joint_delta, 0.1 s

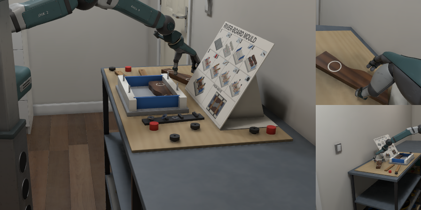R joints 55 64 52 26 10, 525 -619 920, 9 5 -99, 46 -89 0, 69, tips 15 5 124, 21 88 126, 4 89 125. Torso joints 655. Base. Camera -1266 -566 1405, 94 3 -34, 4 -100 2

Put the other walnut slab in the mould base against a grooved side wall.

R499513501485501501t500499500i500500500m500500500 B500500500
